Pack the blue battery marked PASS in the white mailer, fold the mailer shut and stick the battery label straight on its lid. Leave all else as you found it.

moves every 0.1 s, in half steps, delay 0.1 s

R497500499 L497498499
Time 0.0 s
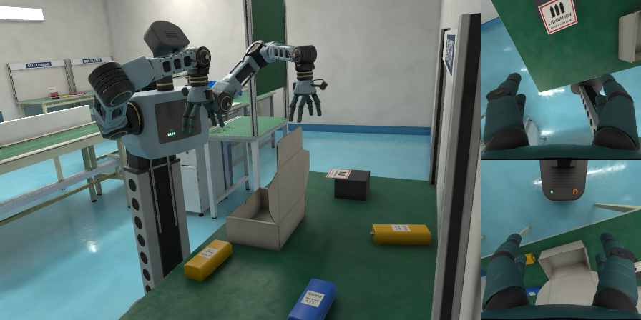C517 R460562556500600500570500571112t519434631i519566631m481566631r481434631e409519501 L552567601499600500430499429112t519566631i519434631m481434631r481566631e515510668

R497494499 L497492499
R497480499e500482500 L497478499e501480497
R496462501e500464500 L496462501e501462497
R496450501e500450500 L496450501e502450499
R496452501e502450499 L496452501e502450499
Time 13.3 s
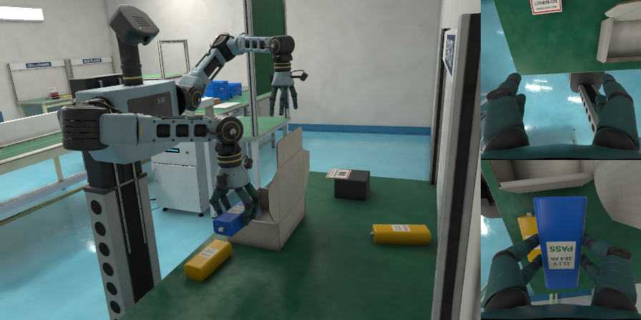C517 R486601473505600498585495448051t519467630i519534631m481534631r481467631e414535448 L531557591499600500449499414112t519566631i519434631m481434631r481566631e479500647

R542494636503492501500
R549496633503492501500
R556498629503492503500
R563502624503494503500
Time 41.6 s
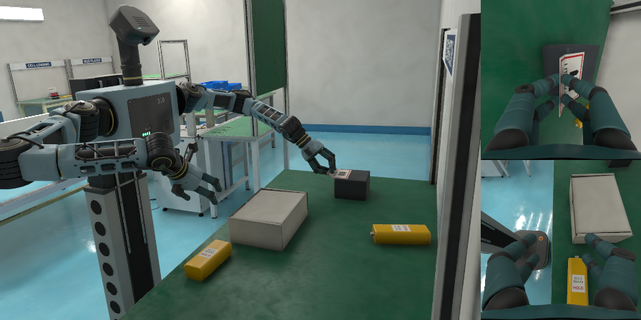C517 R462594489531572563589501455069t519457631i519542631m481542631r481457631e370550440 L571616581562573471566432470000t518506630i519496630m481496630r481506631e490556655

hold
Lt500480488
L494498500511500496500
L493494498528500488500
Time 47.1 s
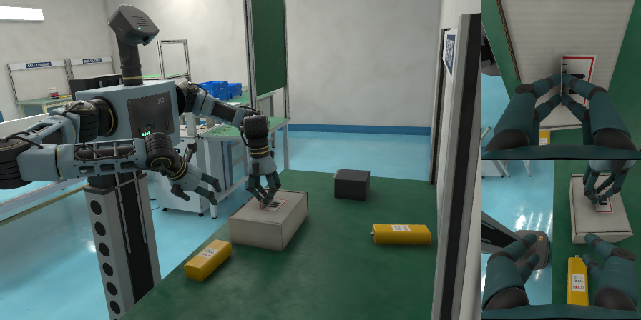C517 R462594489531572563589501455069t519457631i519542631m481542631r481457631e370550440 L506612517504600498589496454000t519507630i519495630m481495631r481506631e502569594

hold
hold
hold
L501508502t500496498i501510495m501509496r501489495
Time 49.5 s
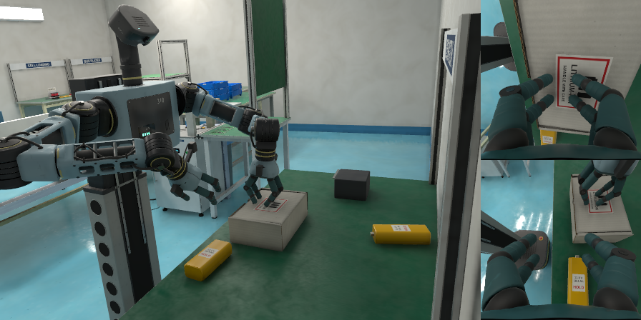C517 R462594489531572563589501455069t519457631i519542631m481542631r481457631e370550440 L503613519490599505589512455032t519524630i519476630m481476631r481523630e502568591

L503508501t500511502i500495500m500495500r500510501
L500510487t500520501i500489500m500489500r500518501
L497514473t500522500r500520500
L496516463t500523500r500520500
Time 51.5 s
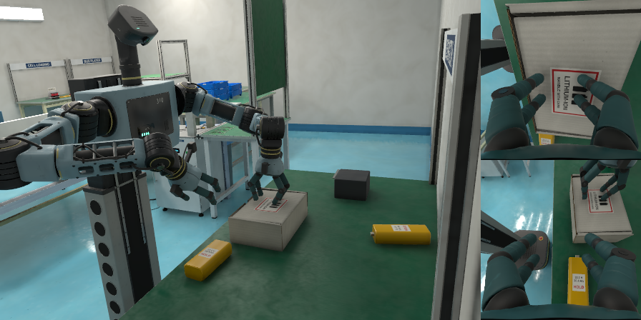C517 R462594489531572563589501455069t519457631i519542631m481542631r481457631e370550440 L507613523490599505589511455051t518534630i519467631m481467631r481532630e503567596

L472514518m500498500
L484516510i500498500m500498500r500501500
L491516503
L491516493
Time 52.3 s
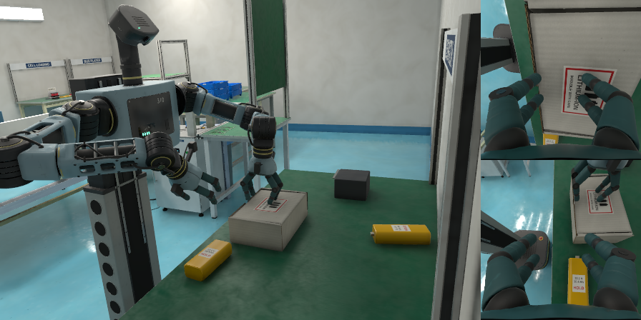C517 R462594489531572562589501455069t519457631i519542631m481542631r481457631e370550440 L502613522491600505589510456057t519537630i519464631m481464631r481536630e503566595

L479514465
L480514467
L480514467
L483514476
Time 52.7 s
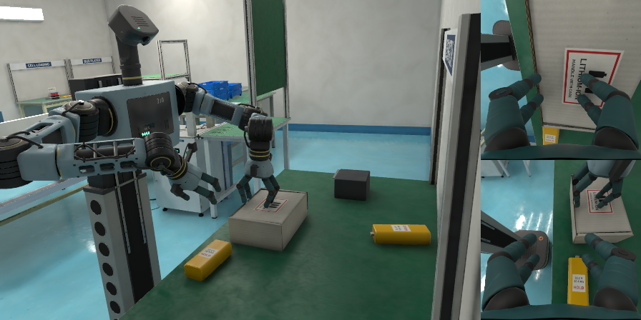C517 R462594489531572562589501455069t519457631i519542631m481542631r481457631e370550440 L499613517491599505589510456056t519536631i519464631m481464631r481535630e502566589

L487514488
L476506504
L461498516
L460504518
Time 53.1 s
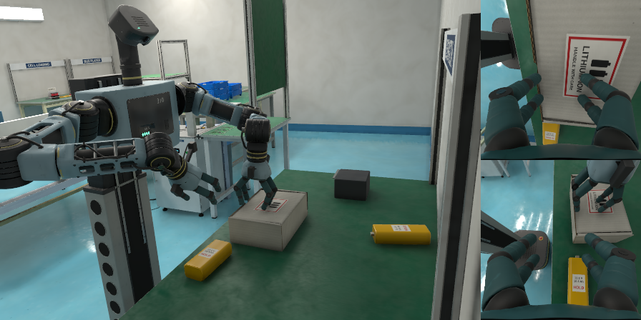C517 R462594489531572563589501455069t519457631i519542631m481542631r481457631e370550440 L497613515491599505589510456058t519538631i519464631m481464631r481538631e502567589

L472514516
L485518512
L495518510
L502516516t500496500i500501500m500501500r500496500
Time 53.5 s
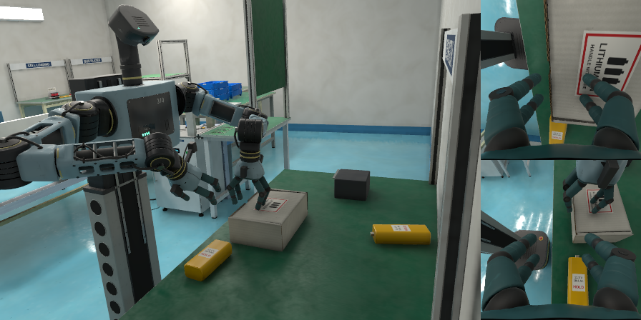C517 R461594489531572563589501455069t519457631i519542631m481542631r481457631e370550440 L493613516491600505589510455060t519540631i519464631m481464631r481540631e502567590

L507516527t500494500i500504500m500504500r500492500
L513516536t500493500i500505500m500505500r500492500
L517514541t500496500i500503500m500503500r500494500
L517514543i500499500m500499500r500498500
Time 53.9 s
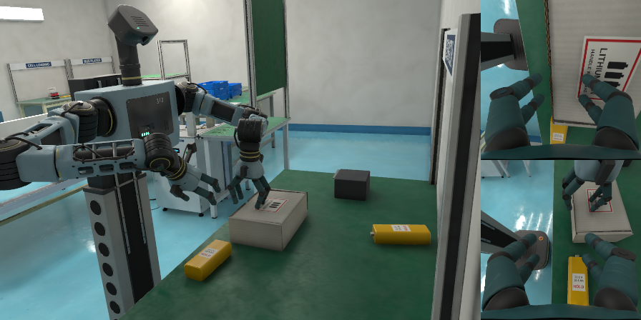C517 R461594489531572563589501455069t519457631i519542631m481542631r481457631e370550440 L494613519491600504589509454052t518535630i519467631m481467631r481535630e503568594

L519514542t501501501r500501501
L518514540t501503501i500497500m500497500r500503501
L518512538
L513514531i500498500m500498500r500504501
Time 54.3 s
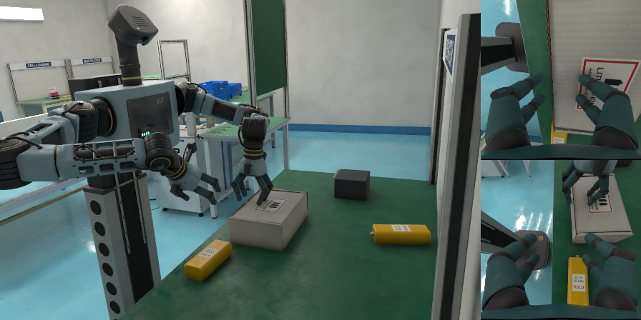C517 R461594489531572563589501455069t519457631i519542631m481542631r481457631e370550440 L496613525491600504589510455052t518534630i519465631m481465631r481533630e504568600

hold
hold
hold
hold
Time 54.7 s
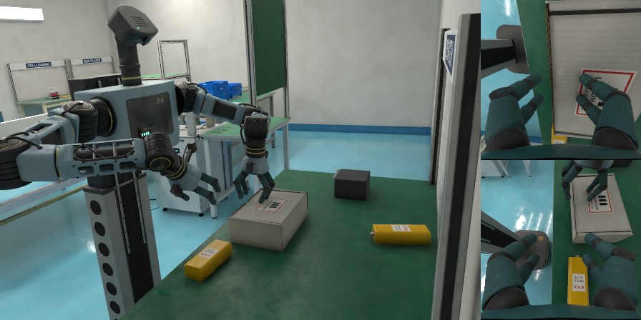C517 R461594489531572563589501455069t519457631i519542631m481542631r481457631e370550440 L497613527491599504589510455054t518534630i519464631m481464631r481533630e504568601

Lt500503501
L501512508m500499501r500504501
L507492519501498504500
L515460537496498501500i500499500m500499500e513474536
L526434556491498499500e519458565
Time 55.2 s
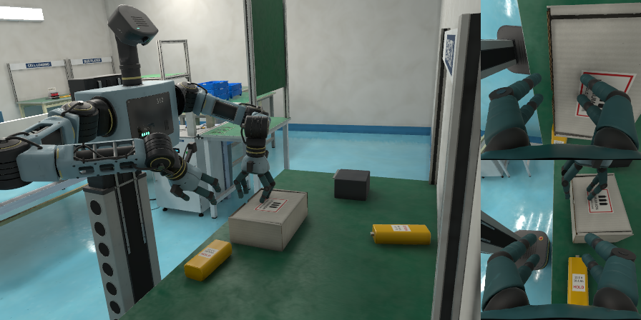C517 R462594489531572563589501455069t519457631i519542631m481542631r481457631e370550440 L499612529490599504589511455057t518537631i519464631m481463631r481536631e505567604

L530420572483498493500t500501500i500498500m500499500r500502500
L532426584478500491500
L534436592473500488500
L538448597469500485500
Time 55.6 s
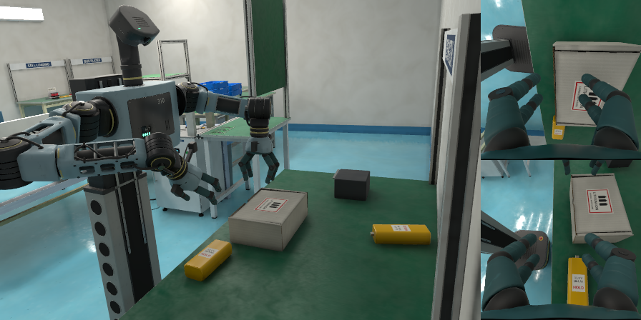C517 R462594489531572563589501455069t519457631i519542631m481542631r481457631e370550440 L504599542495600492589501455059t518538631i519463631m481462631r481538631e506560622

L539458599467498484500
L530470579474498486500
L517484547
hold
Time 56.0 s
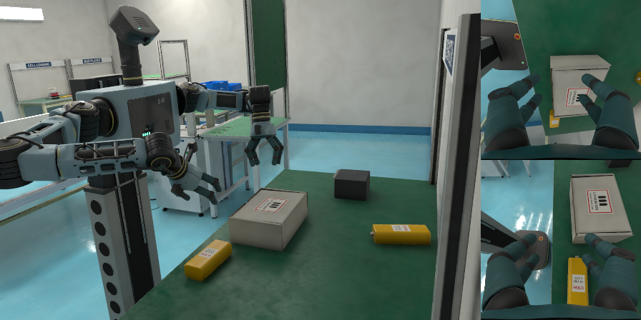C517 R462594489531572563589501455069t519457631i519542631m481542631r481457631e370550440 L510593555503597476589486457059t518538631i519462631m481462631r481538631e499555643

hold
hold
hold
L497498503
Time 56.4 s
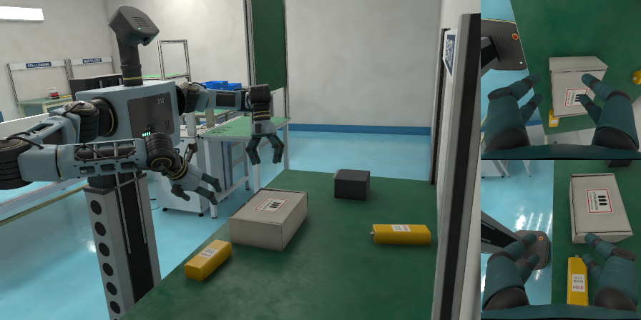C517 R462594489531572563589501455069t519457631i519542631m481542631r481457631e370550440 L510594555503597476589486457059t518538631i519462631m481462631r481538631e499555643

hold
hold
L496500501
hold
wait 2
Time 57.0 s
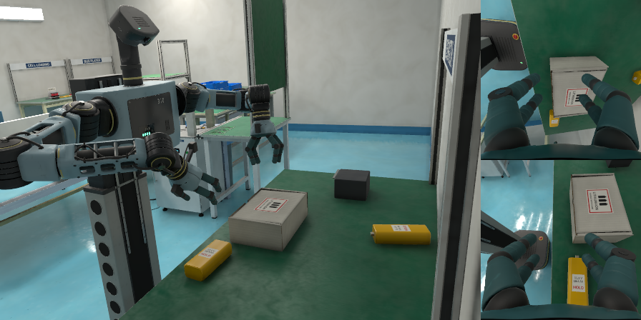C517 R462594489531572563589501455069t519457631i519542631m481542631r481457631e370550440 L510593556503597476589486457059t518538631i519462631m481462631r481538631e499555644

hold
hold
hold
hold
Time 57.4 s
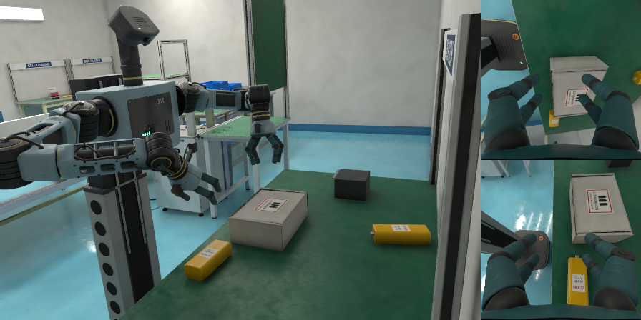C517 R462594489531572563589501455069t519457631i519542631m481542631r481457631e370550440 L510593556503597476589486457059t518538631i519462631m481462631r481538631e499555644

hold
hold
hold
hold
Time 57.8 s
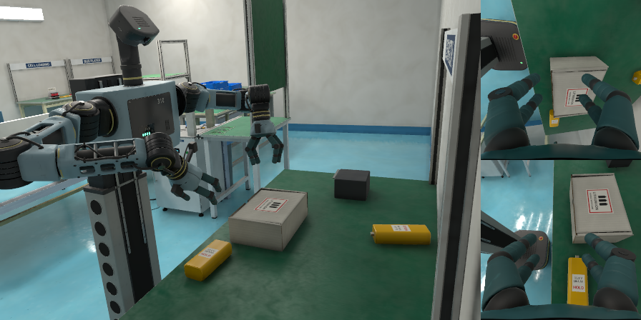C517 R462594489531572563589501455069t519457631i519542631m481542631r481457631e370550440 L510593556503597476589486457059t518538631i519462631m481462631r481538631e499555644

done
